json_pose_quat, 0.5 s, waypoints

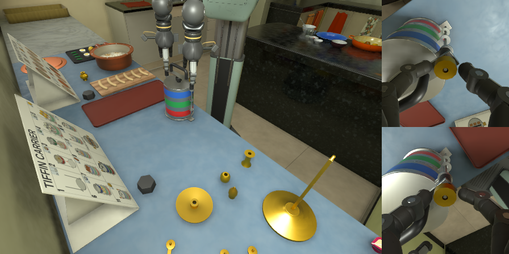R 493 -157 1080, 0 0 -100, -88 -47 0, 30, tips 0 -25 145, 23 94 136, 0 23 147, -23 96 135. L 563 -6 1080, 0 0 -100, 89 45 0, 30, tips 0 25 145, 23 -96 135, 0 -23 147, -23 -96 135. Base. Camera 1237 248 1456, -70 -26 -67, -37 93 2
{"right": {"position": [0.493, -0.157, 1.080], "rotation": [0.002, -0.857, 0.516, -0.001], "gripper": 0.030, "thumb": [0.000, -0.025, 0.145], "index": [0.023, 0.094, 0.136], "middle": [0.000, 0.023, 0.147], "ring": [-0.023, 0.096, 0.135]}, "left": {"position": [0.563, -0.006, 1.080], "rotation": [0.001, -0.526, -0.851, 0.001], "gripper": 0.030, "thumb": [0.000, 0.025, 0.145], "index": [0.023, -0.096, 0.135], "middle": [0.000, -0.023, 0.147], "ring": [-0.023, -0.096, 0.135]}, "base": [0.000, 0.000, 0.000]}

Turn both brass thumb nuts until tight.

{"right": {"rotation": [0.002, -0.858, 0.514, 0.001], "gripper": 0.023, "thumb": [0.000, -0.020, 0.145], "index": [0.023, 0.102, 0.130], "middle": [0.000, 0.018, 0.147], "ring": [-0.023, 0.102, 0.129]}, "left": {"position": [0.562, -0.006, 1.080], "rotation": [0.001, -0.522, -0.853, 0.001], "gripper": 0.023, "thumb": [0.000, 0.020, 0.145], "index": [0.023, -0.102, 0.129], "middle": [0.000, -0.018, 0.147], "ring": [-0.023, -0.103, 0.129]}}
